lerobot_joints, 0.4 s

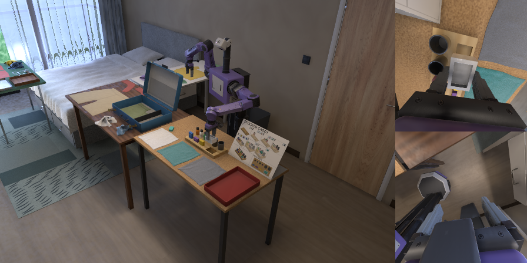R joints 167 -18 -74 136 40 -70 -66, 179 -485 1112, 0 0 -100, 0 -100 0, 94. L joints 152 81 21 100 -54 -97 -31, 449 480 970, 0 -1 -100, 96 28 0, 54. Torso joints 777. Base. Camera 1431 2230 2207, -38 -77 -51, -90 44 1
{"right_j1.pos": 166.7, "right_j2.pos": -17.6, "right_j3.pos": -74.3, "right_j4.pos": 136.0, "right_j5.pos": 39.7, "right_j6.pos": -69.5, "right_j7.pos": -66.1, "right_grip.pos": 100, "left_j1.pos": 151.7, "left_j2.pos": 81.2, "left_j3.pos": 20.8, "left_j4.pos": 100.4, "left_j5.pos": -53.6, "left_j6.pos": -97.0, "left_j7.pos": -30.7, "left_grip.pos": 57, "t1.pos": 777.2, "forward.pos": 0.0, "left.pos": 0.0, "turn_left.pos": 0.0}

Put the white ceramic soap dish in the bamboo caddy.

{"right_j1.pos": 166.7, "right_j2.pos": -17.6, "right_j3.pos": -74.4, "right_j4.pos": 136.0, "right_j5.pos": 39.7, "right_j6.pos": -69.5, "right_j7.pos": -66.2, "right_grip.pos": 100, "left_j1.pos": 140.8, "left_j2.pos": 78.6, "left_j3.pos": 19.4, "left_j4.pos": 97.2, "left_j5.pos": -59.8, "left_j6.pos": -81.7, "left_j7.pos": -40.7, "left_grip.pos": 52, "t1.pos": 777.2, "forward.pos": 0.0, "left.pos": 0.0, "turn_left.pos": 0.0}
